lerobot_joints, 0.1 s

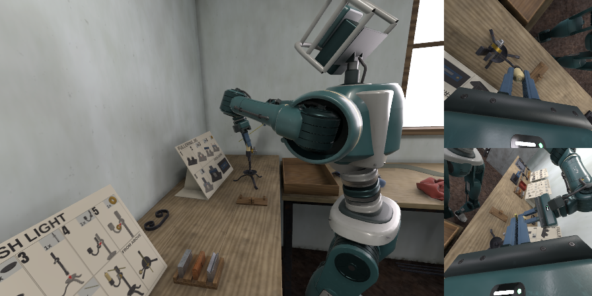R joints 93 55 -93 70 -20 95 30, 474 -233 329, -32 88 -36, 40 47 79, 3. L joints 103 -7 -106 51 -53 85 109, 489 -95 241, -22 -16 -96, -81 57 9, 19. Torso joints 474. Base. Camera -128 755 498, 66 -70 -25, -74 -67 -7
{"right_j1.pos": 92.5, "right_j2.pos": 55.0, "right_j3.pos": -92.9, "right_j4.pos": 69.6, "right_j5.pos": -19.8, "right_j6.pos": 94.8, "right_j7.pos": 30.0, "right_grip.pos": 3, "left_j1.pos": 102.9, "left_j2.pos": -6.9, "left_j3.pos": -106.0, "left_j4.pos": 51.3, "left_j5.pos": -53.2, "left_j6.pos": 84.7, "left_j7.pos": 109.5, "left_grip.pos": 17, "t1.pos": 473.6, "forward.pos": 0.0, "left.pos": 0.0, "turn_left.pos": 0.0}

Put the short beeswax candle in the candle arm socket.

{"right_j1.pos": 91.7, "right_j2.pos": 54.5, "right_j3.pos": -92.5, "right_j4.pos": 73.4, "right_j5.pos": -20.1, "right_j6.pos": 90.4, "right_j7.pos": 31.0, "right_grip.pos": 0, "left_j1.pos": 102.8, "left_j2.pos": -9.9, "left_j3.pos": -106.5, "left_j4.pos": 46.2, "left_j5.pos": -52.8, "left_j6.pos": 88.5, "left_j7.pos": 108.7, "left_grip.pos": 1, "t1.pos": 473.7, "forward.pos": -0.2, "left.pos": -0.2, "turn_left.pos": 0.0}
